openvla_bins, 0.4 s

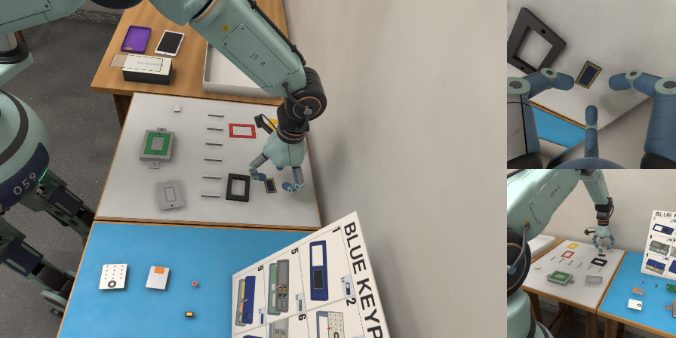R 53 22 779, -15 63 77, 97 -5 23, 48, tips 0 -32 133, 28 16 133, -28 16 132. Base. Camera 638, 15 -62 -77

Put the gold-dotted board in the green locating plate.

126 141 145 130 127 127 87 128 128 128 128 128 128 128 128 128 128 128 128
